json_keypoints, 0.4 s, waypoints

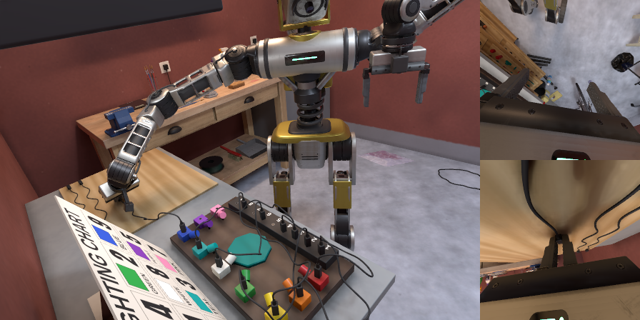R 377 -622 26, -38 -60 -71, 85 -53 0, 11. L 262 219 260, 0 0 -100, 0 100 0, 110. Base. Camera 1038 44 524, -84 -27 -47, -23 96 -15
{"right": {"points": [421.5, -549.7, 110.6, 363.5, -613.4, 25.7, 389.5, -629.7, 25.7]}, "left": {"points": [261.9, 218.6, 380.0, 261.9, 283.6, 260.0, 261.9, 153.6, 260.0]}, "base": [0.0, 0.0, 0.000]}

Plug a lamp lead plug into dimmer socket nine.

{"right": {"points": [419.1, -517.5, 264.3, 380.0, -549.5, 155.0, 397.4, -559.1, 153.4]}, "left": {"points": [261.8, 218.6, 380.0, 261.8, 283.6, 260.0, 261.8, 153.6, 260.0]}}
